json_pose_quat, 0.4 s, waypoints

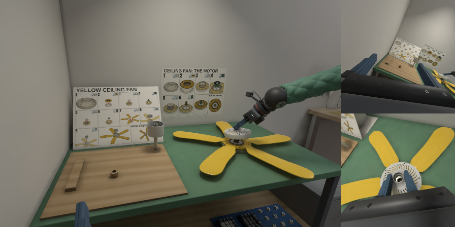R 618 -533 113, 66 7 -75, 9 -100 0, 31. L 508 285 213, 91 -41 8, -42 -89 20, 110. Base. Camera 277 292 416, 66 -69 -29, -72 -69 3
{"right": {"position": [0.618, -0.533, 0.113], "rotation": [0.019, -0.935, -0.043, -0.351], "gripper": 0.031}, "left": {"position": [0.508, 0.285, 0.213], "rotation": [0.225, 0.675, -0.077, 0.699], "gripper": 0.110}, "base": [0.000, 0.000, 0.000]}

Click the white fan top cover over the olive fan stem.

{"right": {"position": [0.619, -0.532, 0.095], "rotation": [0.019, -0.935, -0.042, -0.351], "gripper": 0.015}, "left": {"rotation": [0.224, 0.675, -0.078, 0.699]}}
